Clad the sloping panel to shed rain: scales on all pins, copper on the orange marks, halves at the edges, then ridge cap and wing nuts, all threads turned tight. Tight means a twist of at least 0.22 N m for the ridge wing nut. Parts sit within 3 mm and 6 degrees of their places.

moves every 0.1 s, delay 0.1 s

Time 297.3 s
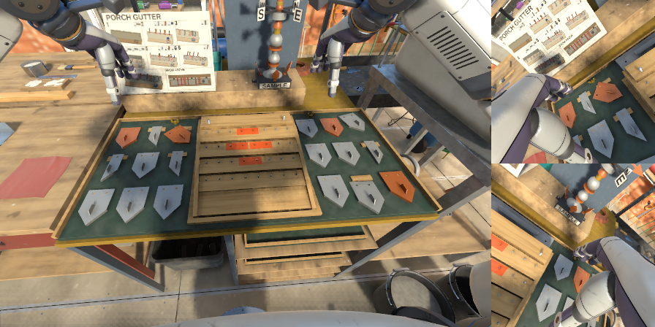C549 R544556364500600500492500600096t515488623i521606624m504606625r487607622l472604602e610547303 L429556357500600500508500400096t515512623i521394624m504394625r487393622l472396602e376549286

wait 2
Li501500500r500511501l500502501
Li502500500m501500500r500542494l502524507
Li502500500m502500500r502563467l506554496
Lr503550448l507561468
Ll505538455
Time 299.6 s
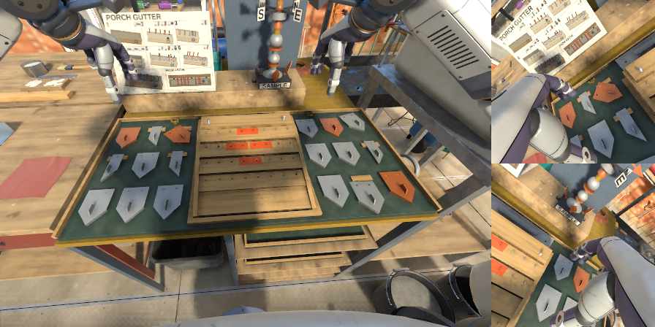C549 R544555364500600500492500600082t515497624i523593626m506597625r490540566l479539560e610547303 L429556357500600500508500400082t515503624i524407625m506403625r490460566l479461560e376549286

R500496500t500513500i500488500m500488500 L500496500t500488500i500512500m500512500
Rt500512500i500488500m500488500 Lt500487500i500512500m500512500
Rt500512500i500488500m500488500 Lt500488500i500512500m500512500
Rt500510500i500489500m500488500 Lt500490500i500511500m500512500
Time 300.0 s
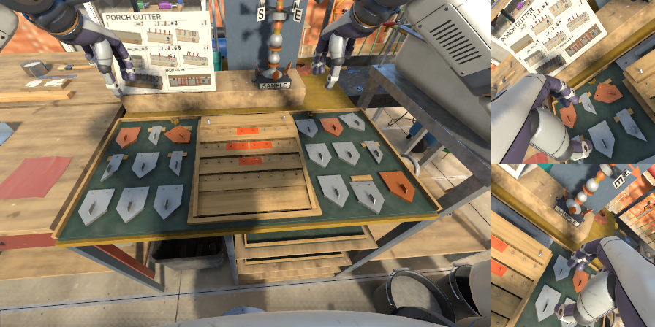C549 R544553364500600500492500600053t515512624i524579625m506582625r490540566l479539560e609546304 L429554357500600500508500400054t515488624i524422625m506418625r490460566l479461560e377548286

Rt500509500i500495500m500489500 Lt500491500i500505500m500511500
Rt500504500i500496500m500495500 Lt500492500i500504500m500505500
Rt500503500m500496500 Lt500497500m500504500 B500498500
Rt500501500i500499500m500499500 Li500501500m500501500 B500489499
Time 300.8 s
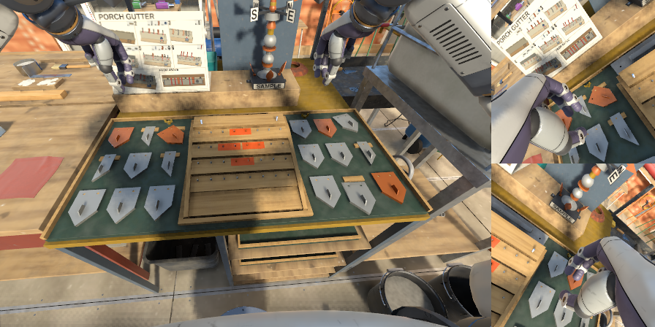C549 R545553364501600500492500600021t516529624i523565625m506565624r490540565l479539559e611546304 L429554357501600500508500400022t515471624i523435625m506434625r490460566l478461559e379548286

Ri500501500 Lt500501500 B500451496
Lr501500500 B500461497
B500476498
hold
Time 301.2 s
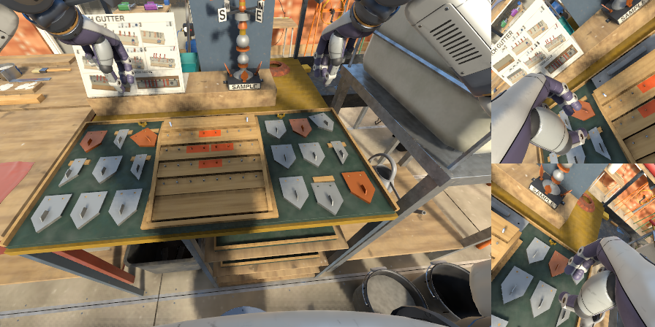C549 R544554364499600500492500600026t515526625i524567625m506567625r490540566l479539560e609546303 L429554357499600500508500400026t515473624i524432625m507432625r490460566l479461559e376548286

hold
hold
hold
hold
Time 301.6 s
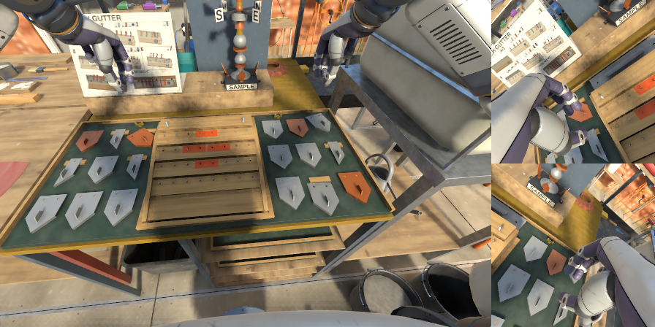C549 R544553364500600500492500600026t515526625i524567625m506567625r490540566l479539560e610546304 L429554357500600500508500400026t515474624i524432625m507432625r490460566l479461559e378548286

hold
hold
hold
hold
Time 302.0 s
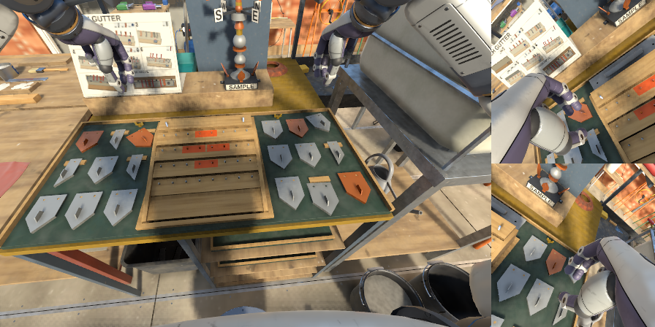C549 R544554364500600500492500600026t515526625i524567625m506567625r490540566l479539560e609546303 L429554357500600500508500400026t515474624i524432625m507432625r490460566l479461559e376548286

hold
hold
hold
L499500501501500500500
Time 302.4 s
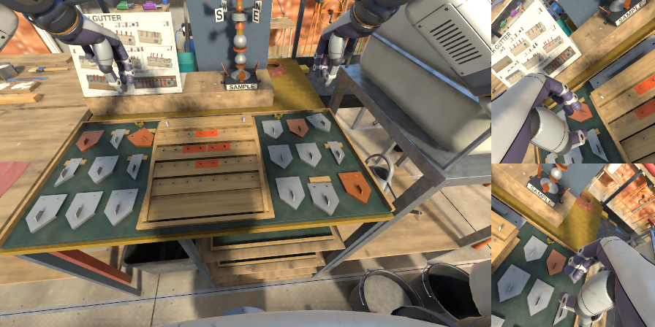C549 R544553364500600500492500600026t515526625i524567625m506567625r490540566l479539560e609546304 L429554357500600500508500400026t515474624i524432625m507432625r490460566l479461559e377548286

L497499504503501501500
L495498508505502502500
L494497512507503504500
L492496516510503506500
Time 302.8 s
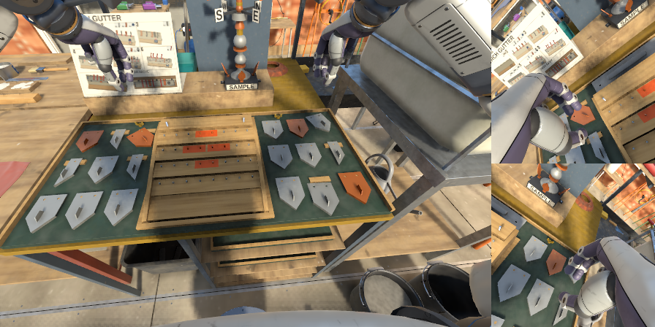C549 R544553364500600500492500600026t515526625i524567625m506567625r490540566l479539560e609546304 L428554359499600503506504400026t515474624i524432625m507432625r490460566l479461559e377549286

L490493519513504507500
L487491521515506509500
L485488523517507512500
L482485524520507516500
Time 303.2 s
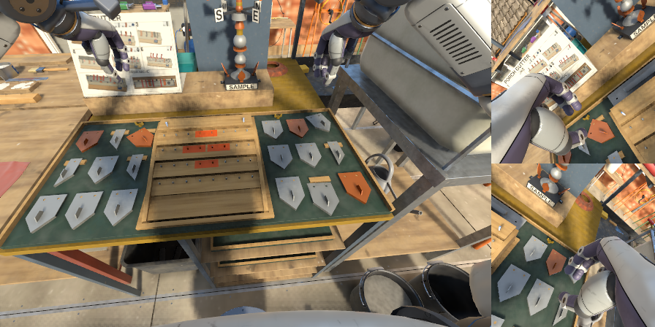C549 R544553364500600500492500600026t515526625i524567625m506567625r490540566l479539560e609546303 L424551367490597520499520402026t515474624i524432625m507432625r490460566l479461559e375550284

L482482524521508518500
L482478523523509522500
L481474521524510526500
L483471518524510530500
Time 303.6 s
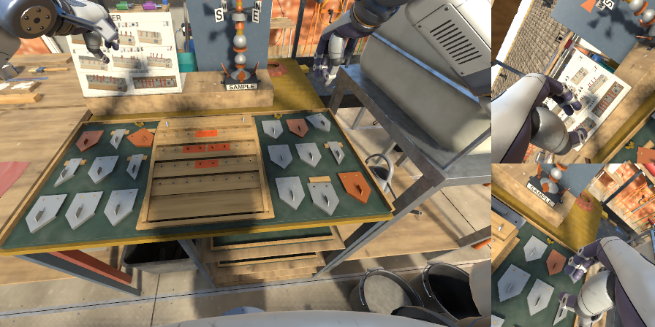C549 R544553364500600500492500600026t515526625i524567625m506567625r490540566l479539560e609546303 L416543378471583548481544413026t515474624i524432625m507432625r490460566l479461559e372551281

L485469514525510534500
L490468510525511538500
L496468505525511543500
L503470499525510546500
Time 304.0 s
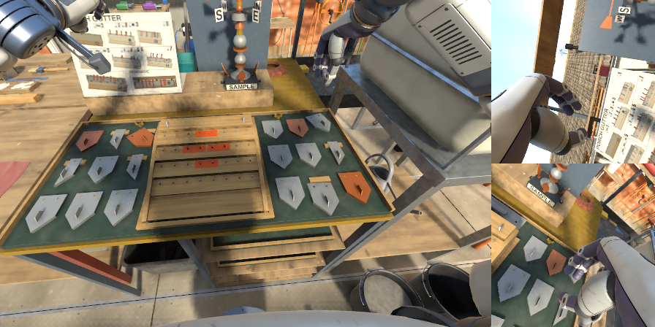C549 R544553364500600500492500600026t515526625i524567625m506567625r490540566l479539560e609546303 L409529385451542576445553435026t515474624i524432625m507432625r490460566l479461559e369553275

L510474493525510550500
L517481488524510552500
L523487484523511553500
L528498480521511553500
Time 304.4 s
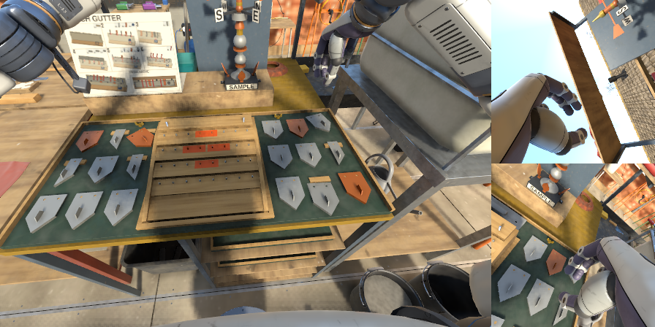C549 R544553364500600500492500600026t515526625i524567625m506567625r490540566l479539560e609546303 L413516383455479587411521459026t515474624i524432625m507432625r490460566l479461559e365554269

L530509478520511553500
L530522477517512553500
L528537477514512554500e493499481
L522549477511512555500e494501482
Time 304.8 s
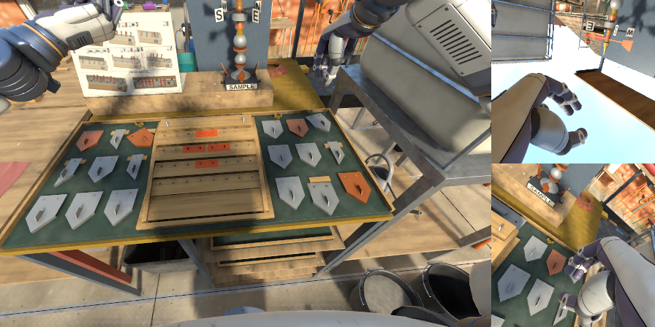C549 R544553364500600500492500600026t515526625i524567625m506567625r490540566l479539560e609546304 L426517374502438578412461472026t515474624i524432625m507432625r490460566l479461559e362555262

L514563478508511557500e494501482
L503570478506511556500e495498483
L491576479503511555500e495500482
L479578478499510555500e496498484
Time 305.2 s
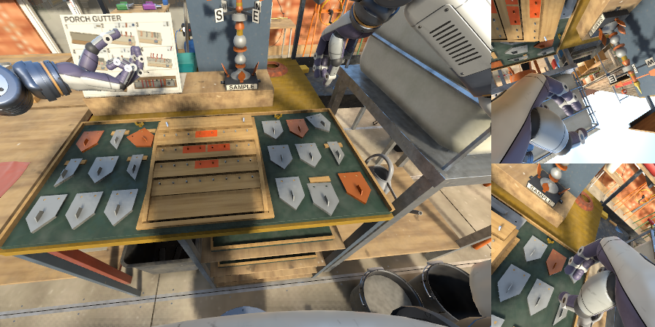C549 R544554364500600500492500600026t515526625i524567625m506567625r490540566l479539560e609546303 L435541365559453565459413474026t515474624i524432625m507432625r490460566l479461559e360555254

L467577478496509553500e497499485
L456572477493508551500e497499485
L447567475491507549500
L440558474489505546500
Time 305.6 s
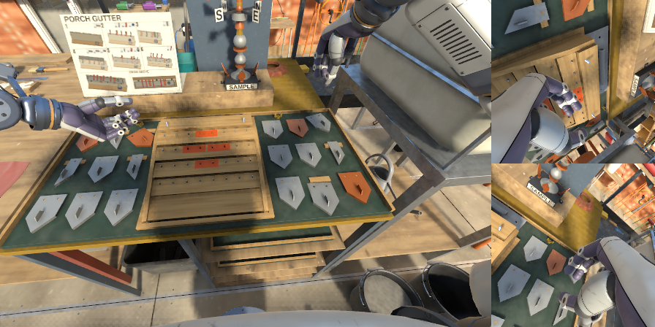C549 R544553364500600500492500600026t515526625i524567625m506567625r490540566l479539560e609546304 L423574355583510556526406478026t515474624i524432625m507432625r490460566l479461559e358555247

L435549472488504544500
L434538471487502541500
L435529470486500537500
L438520469486499534500
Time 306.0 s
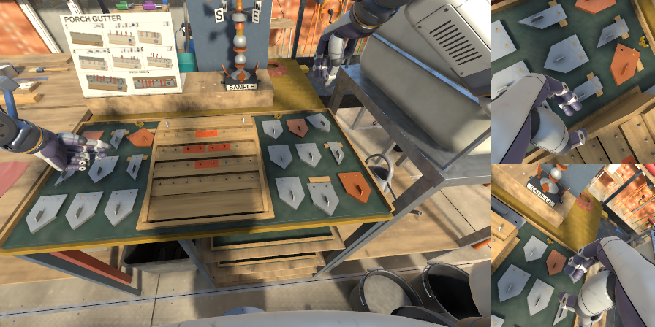C549 R544554364500600500492500600026t515526625i524567625m506567625r490540566l479539560e609547303 L397597344563564545575435487026t515474624i524432625m507432625r490460566l479461559e357554241

L442513470486498531500
L448506472487497528500
L454501473488497524500
L460498475489497521500
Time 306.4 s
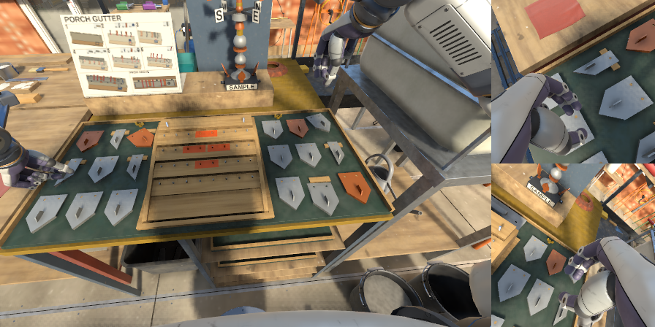C549 R544554364500600500492500600026t515526625i524567625m506567625r490540566l479539560e609547303 L372604331527591531596472498026t515474624i524432625m507432625r490460566l479461559e356553237

L466496478490496518500
L473496481492496515500
L480496485494497511500
L486496489495498508500
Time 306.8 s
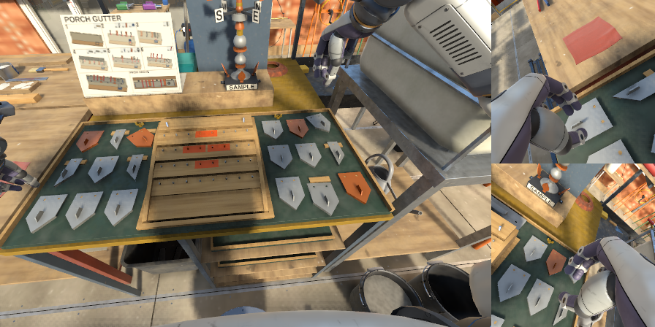C549 R544554364500600500492500600026t515526625i524567625m506567625r490540566l479539560e609547303 L355603320500598517600499505026t515474624i524432625m507432625r490460566l479461559e356553233

L491497493497499505500
L495498497499499503500
hold
hold
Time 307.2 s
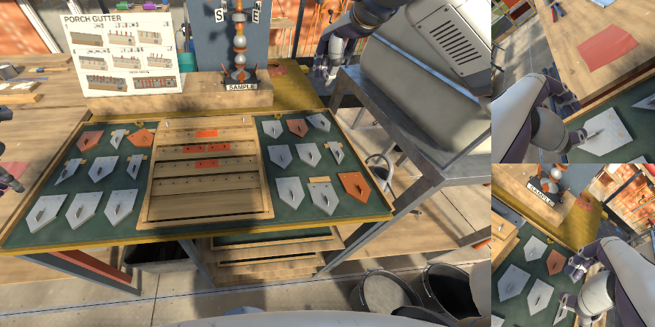C549 R544554364500600500492500600026t515526625i524567625m506567625r490540566l479539560e609547303 L352602318493599514600506507026t515474624i524432625m507432625r490460566l479461559e356553233

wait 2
R499499502501499500500
R498499504504497499500
R496498507506495498500
R495497509508494496500
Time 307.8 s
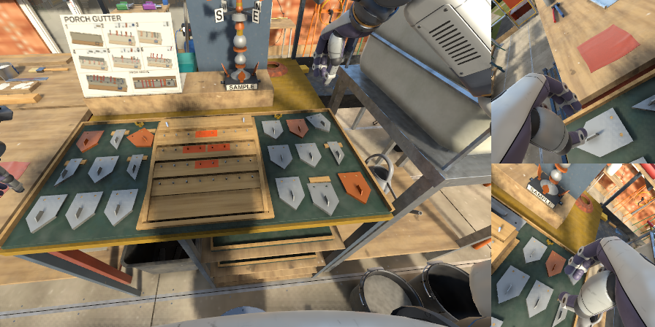C549 R544553365500600502491498600026t515526625i524567625m506567625r490540566l479539560e609547303 L352602318493599514600506507026t515474624i524432625m507432625r490460566l479461559e356553233

R493495511511492495500e501498499
R490494513514489494500e503495497
R489492514516487493500e503496497
R487489515519485491500e502497498
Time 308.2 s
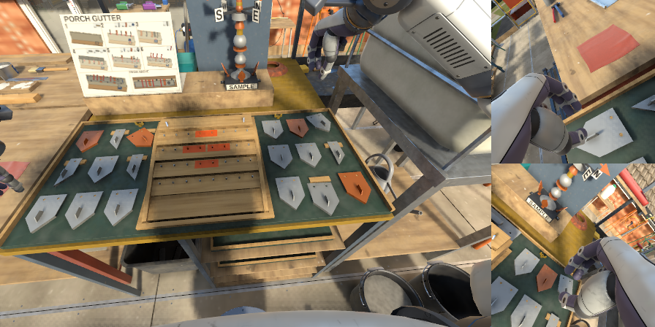C549 R541551371507598520476482596026t515526625i524567625m506567625r490540566l479539560e610545303 L352602318493599514600506507026t515474624i524432625m507432625r490460566l479461559e356553233

R484488515521484490500e502498498
R481485515523482488500e502497498
R479483513525480485500e502498498 L500501500
R476481510528479483500e503497497
